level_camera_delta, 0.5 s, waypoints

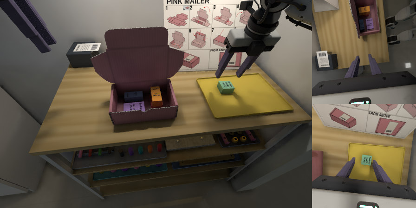R 270 332 449, -2 98 21, 100 0 7, 69. L -295 188 388, 18 98 2, 12 0 -99, 34. Head -8 48. Camera 422, 0 74 67, 100 0 0

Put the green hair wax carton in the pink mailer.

R513556503500500500500 L500500500 E500500
